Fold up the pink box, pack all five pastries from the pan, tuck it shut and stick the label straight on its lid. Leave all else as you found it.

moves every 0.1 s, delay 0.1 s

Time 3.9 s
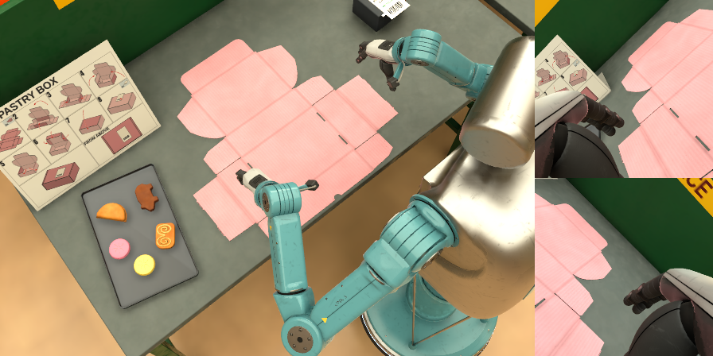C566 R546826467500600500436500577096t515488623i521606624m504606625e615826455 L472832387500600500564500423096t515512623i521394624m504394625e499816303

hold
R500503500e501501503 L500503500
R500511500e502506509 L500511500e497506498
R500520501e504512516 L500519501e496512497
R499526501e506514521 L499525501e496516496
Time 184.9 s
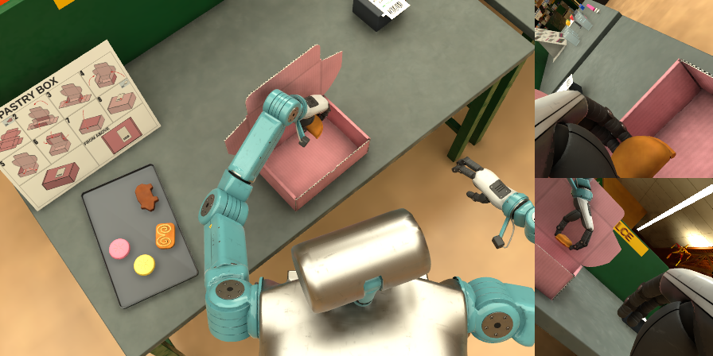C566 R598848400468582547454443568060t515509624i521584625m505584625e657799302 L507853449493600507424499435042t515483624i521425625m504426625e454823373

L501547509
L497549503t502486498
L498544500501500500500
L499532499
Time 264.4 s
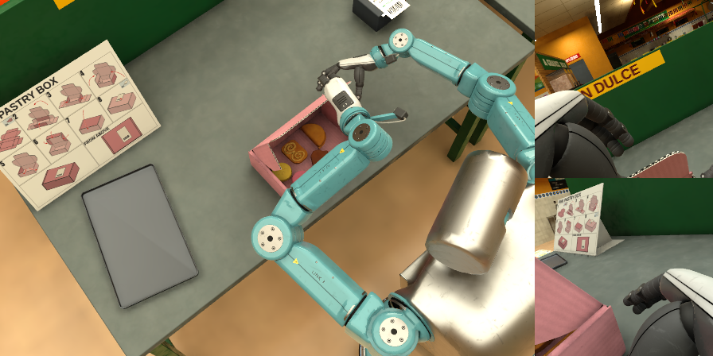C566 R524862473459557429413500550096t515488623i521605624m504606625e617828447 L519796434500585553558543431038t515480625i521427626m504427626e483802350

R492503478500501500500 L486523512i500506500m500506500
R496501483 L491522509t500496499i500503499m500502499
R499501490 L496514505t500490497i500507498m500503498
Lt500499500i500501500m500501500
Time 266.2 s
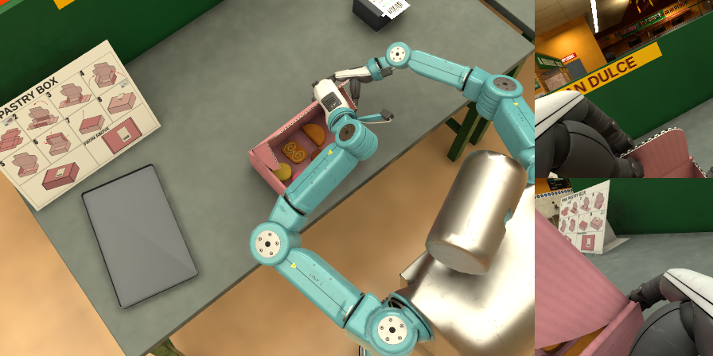C566 R520863465459557429414500551096t515488623i521606624m504606625e621830447 L514805439501585553557543430000t515461626i521446626m504446626e482808348

Lt502478490i499512494m501505496
Lt503473487i499517492m501508496
hold
Li496517492m500509496
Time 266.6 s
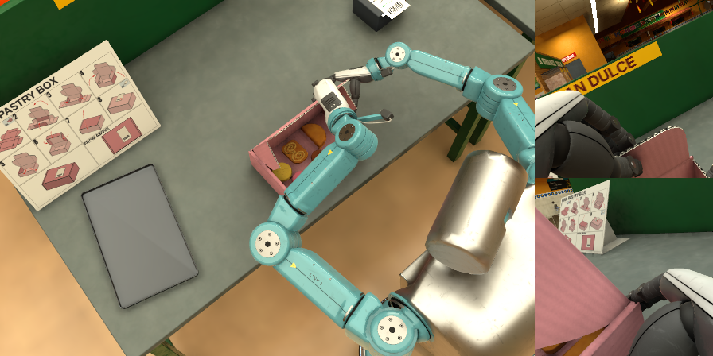C566 R520863465459557429414500551096t515488623i521605624m504606625e621830447 L514806439501585553557543430000t518459625i528448625m505447625e482808348

hold
Lm500507497
hold
L500499500
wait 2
L505505494506500505500t500473488i492517492
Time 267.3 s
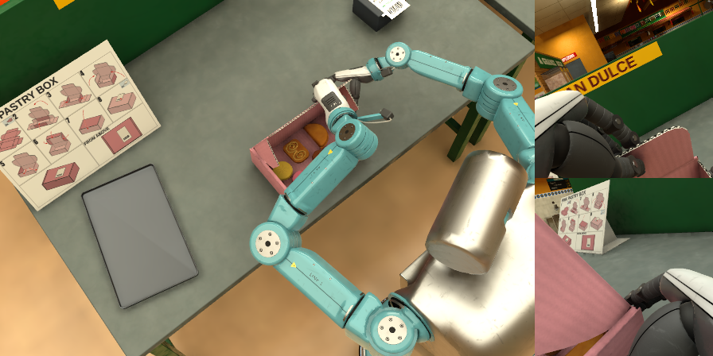C566 R521863465459557429414500551096t515488623i521605624m504606625e621830447 L514805439501585552557543430000t518460625i528449625m504447625e482808349

L510511488512500510500
L511515486513500511500
L508517489513500511500t503474488i500517492m501509495
L507517492513500512500e496517490
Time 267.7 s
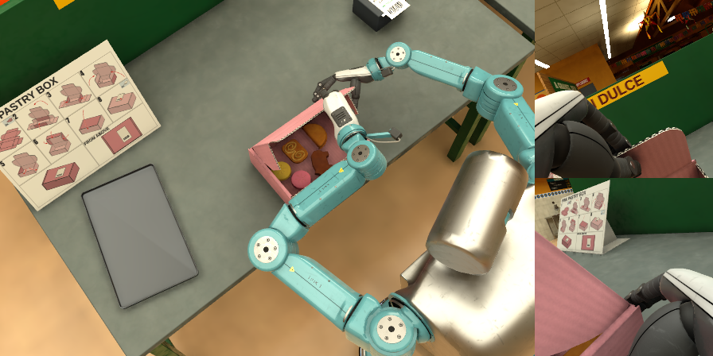C566 R521863465459557429414500551096t515488623i521605624m504606625e621830447 L518809435489573568549563440000t514458624i517447625m504446625e480815345

L505518494513500512500e497516491
L504517495513500511500e499518492
L504519496513500511500e500520492
L503521497513499512500
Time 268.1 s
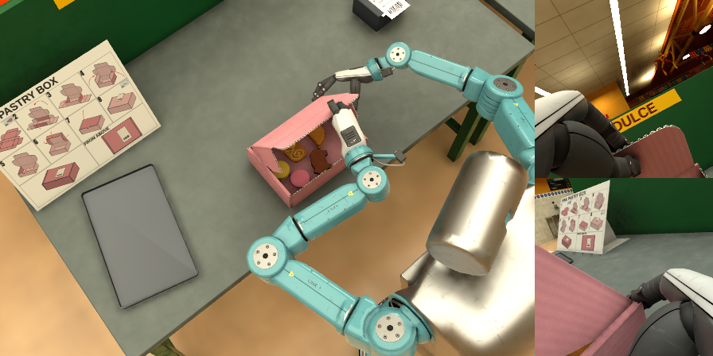C566 R521863465458557429414500551096t515488623i521607624m504606625e621830447 L520813432479555581537581455000t514457624i517446625m505446625e479821342

L502522498513499512500
L500524500512500512500t504477489i502519491
L499526502512500512500
Ri501496502 L498527503512499511500e504517495
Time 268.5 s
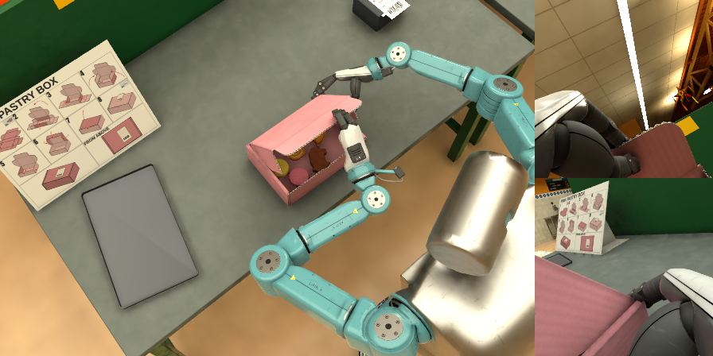C566 R521863465458557430414500552096t515488623i520610623m504607625e621830447 L522818430471532590522594474000t517455623i522443626m505444626e480830338

Ri501494502m501499501 L498528505512499511500e505515498
Ri501492503 L496531508511499512500e507515499
Ri502490504 L494533510510500511500
Ri502488505m501496501 L494525509505500507500
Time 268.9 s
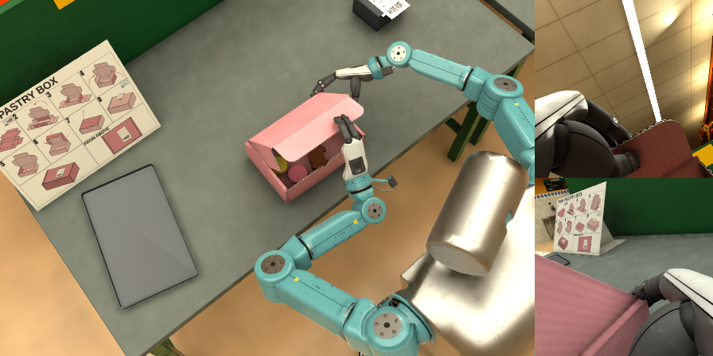C566 R521862466457557430415500552096t515488623i520612621m504609625e621830447 L522824430468511594509599491000t517454623i524443626m505442626e482834337

Ri502487505m501496501 Lt502478490i496519492m499512495
Ri501487505m501496501 L498506504
Ri501486505 Lt503475488i498517493
hold
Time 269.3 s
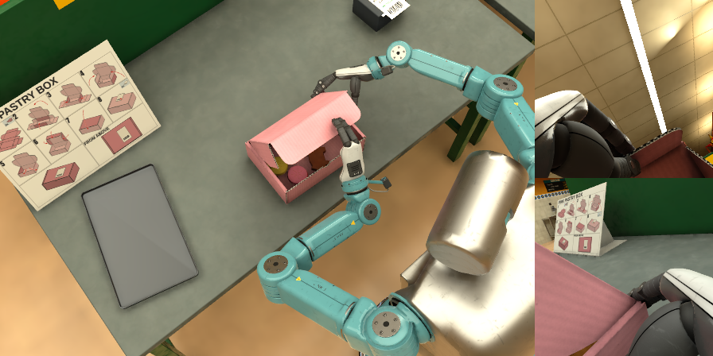C566 R521862466457557430415500552096t515488623i521609623m505606626e621829447 L521828431468505595504600496000t514457624i518445626m504442626e483836337

Ri501486504m500498500 L495504504497500498500t503487495i501509497m501506498
L494500505494502496500t499500500i497501499m500501500
Rm499500500 L493497505492504494500t499501500i497499500m500499500
Rm499502500 L494495504491504494500t500502500i499499500
